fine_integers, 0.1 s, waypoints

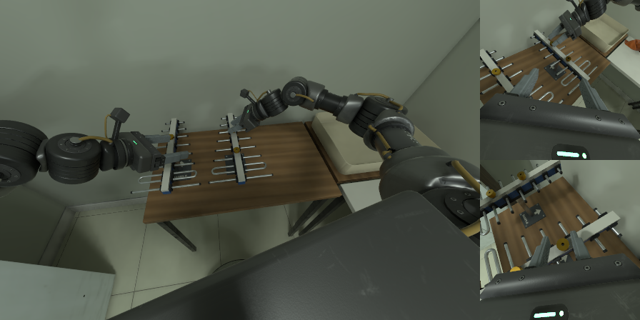R 645 -189 194, 41 62 -67, 84 -54 1, 40. L 488 35 321, 37 -76 -53, -90 -44 0, 80. Base. Head -21 53. Camera 120 -26 684, 57 -21 -80, -35 -94 0
64485,-18880,19443,-22482,-12256,-10132,4041,48767,3476,32111,20159,-12495,11153,8032,0,0,0,-3578,9211

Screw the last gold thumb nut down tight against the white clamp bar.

64557,-18740,19604,-23111,-14911,-6832,4041,48755,3429,32059,20172,-12491,11167,8032,-3,-1,6,-3451,9227
